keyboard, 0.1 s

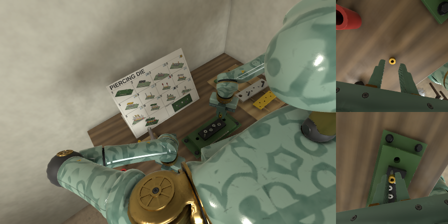R 168 697 495, 0 100 0, 90 0 -43, 15. L -69 744 262, 0 100 0, 90 0 -43, 30. Base. Camera 779, -9 79 61, 99 12 0

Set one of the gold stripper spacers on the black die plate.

R> f2 x14
